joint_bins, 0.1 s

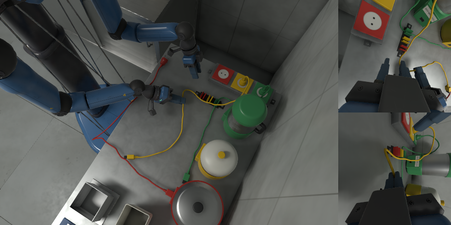R joints -47 -2 87 -41 -32 -42, 490 116 45, 81 36 -47, 43 19 88, 5. L joints 14 -3 116 16 -91 2, 489 250 99, 41 -19 -89, 15 -95 27, 30. Torso joints 729. Base. Camera 701 -285 1174, -20 27 -94, 86 51 -4

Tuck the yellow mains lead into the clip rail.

128 129 122 123 131 134 16 128 127 124 128 132 127 82 133 128 128 128
